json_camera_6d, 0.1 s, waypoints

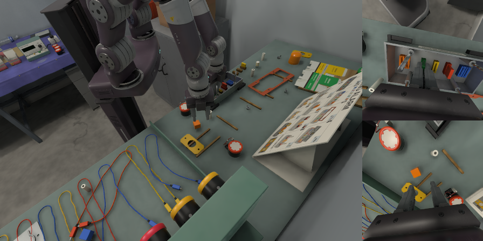R 76 -17 688, 13 65 75, 99 -12 -6, 40. L 166 -149 869, 13 65 75, 76 -55 34, 7. Base. Camera 618, -13 -64 -75
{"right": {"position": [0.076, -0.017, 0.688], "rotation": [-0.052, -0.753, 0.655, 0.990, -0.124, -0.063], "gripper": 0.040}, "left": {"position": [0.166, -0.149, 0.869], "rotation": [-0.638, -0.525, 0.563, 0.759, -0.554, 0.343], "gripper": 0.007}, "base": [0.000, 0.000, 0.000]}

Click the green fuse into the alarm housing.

{"right": {"position": [0.077, -0.016, 0.688], "rotation": [-0.054, -0.755, 0.653, 0.990, -0.127, -0.064], "gripper": 0.040}, "left": {"position": [0.167, -0.144, 0.876], "rotation": [-0.638, -0.525, 0.563, 0.759, -0.554, 0.343], "gripper": 0.000}, "base": [0.000, 0.000, 0.000]}
